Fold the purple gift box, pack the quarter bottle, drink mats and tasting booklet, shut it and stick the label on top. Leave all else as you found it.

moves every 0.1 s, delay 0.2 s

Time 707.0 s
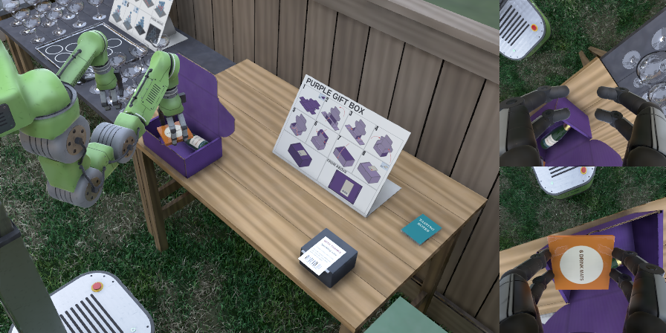C543 R435776590501600499451501587088t519446647i518550647m482550647r482446647e408729519 L382775625510599510494491599036t518526631i518474631m482474631r482526631e333739560

R497513522501490500500
R501510513500496500500
hold
R500500499501500500500
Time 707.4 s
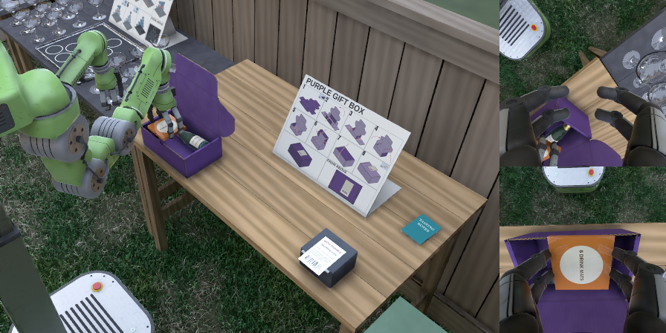C543 R429779600500600499431500572088t519446647i518550647m482550647r482446647e407729527 L382775625510599510494491599036t518526631i518474631m482474631r482526631e334739560

R500499498
hold
hold
Re500511501
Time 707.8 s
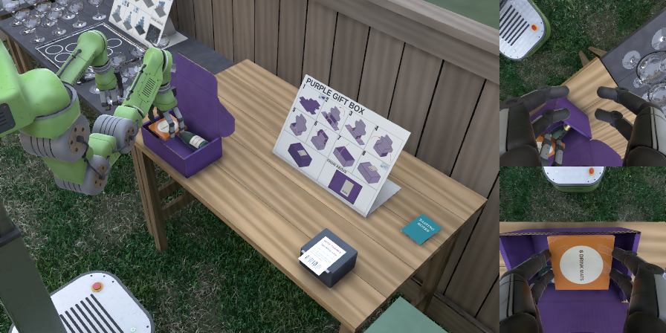C543 R429781601500600499430500571088t519446647i518550647m482550647r482446647e407729528 L382775625510599510494491599036t518526631i518474631m482474631r482526631e333739560

Re500511501
hold
R502508500
R506523504
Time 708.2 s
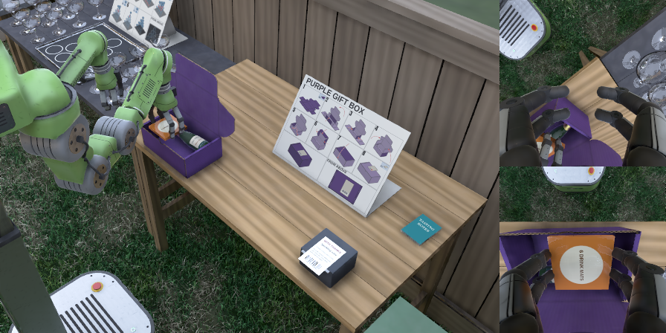C543 R429781601500600500430500571088t519446647i518550647m482550647r482446647e408731528 L382775625510599510494491599036t518526631i518474631m482474631r482526631e333739560

R507536505
R504541503
R501538500
R500529499
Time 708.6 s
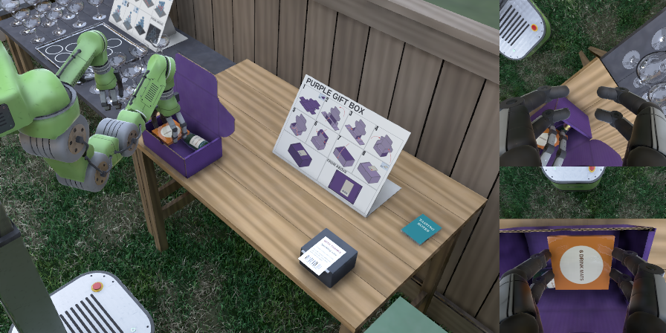C543 R431790603500600499430500571088t519446647i518550647m482550647r482446647e409734530 L382774625510599510494491599036t518526631i518474631m482474631r482526631e333739560

R499524498
R500520498
R500519497i500489500m500473497
R499517496499501499500m500473497
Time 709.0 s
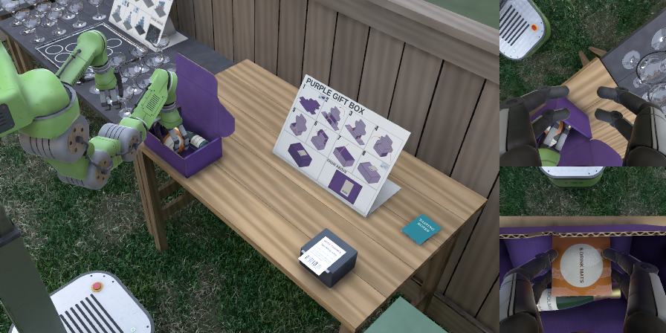C543 R431802603500600500430500571065t519455647i518536645m482550647r482446647e409738530 L382774625510599510494491599036t518526631i518474631m482474631r482526631e333739560

R499516496
Rt500505500i500491501m500474497r500531498
Rt500504501i500493502m500477498r500529499
Rt500502501i500497501m500488500r500515501
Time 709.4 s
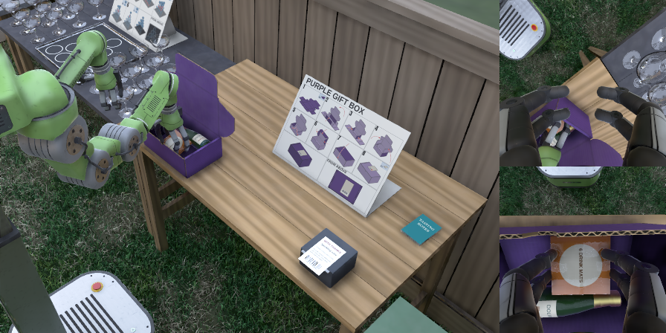C543 R431803604499600501430498572064t519454647i518535644m482549647r482444647e409738530 L382774625510599510494491599036t518526631i518474631m482474631r482526631e334739560

Rt500501500i500500501m500500501r500501500
Rt500499500i500501500m500501500r500499500
Rt500498500i500502501m500502500r500499500
Rt500497501i500503502m500502500r500499501
Rt500496501i500504502m500503500r500499500
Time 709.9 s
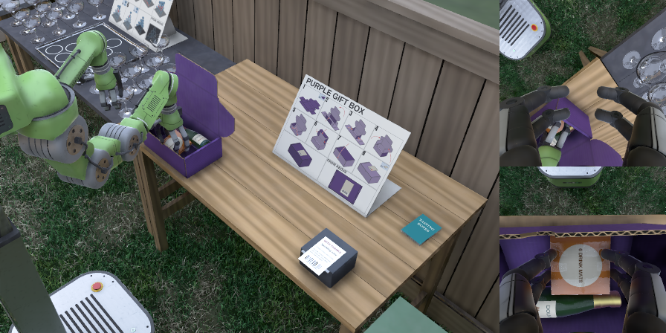C543 R431803604499600500430499572065t519454647i518534643m482550647r482442646e409738530 L382774625510599510494491599036t518526631i518474631m482474631r482526631e334739560

Rt499489501i500517504m500508500r500493500
Rt499483500i500530504m500510500r500490500
Rt499481499i500535503m500507499r500492500
Rt499480498i500540501m500502500r500498500
